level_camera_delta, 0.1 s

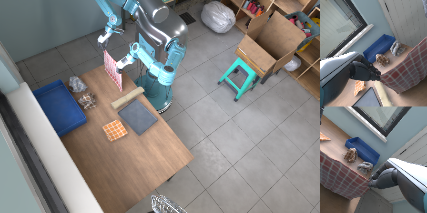R -230 1251 1133, 0 100 -9, -81 -5 -58, 0, tips 13 43 125, 17 52 125, 3 49 125. L -101 1255 952, -10 99 4, 81 6 58, 0, tips 17 -42 126, 26 -47 125, 5 -47 125. Base. Camera 1505, 12 87 48, 99 -13 0

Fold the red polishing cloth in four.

R500500500t505523491i502485494m501494497 L500500500500500500501t501475490i493511495m500507496
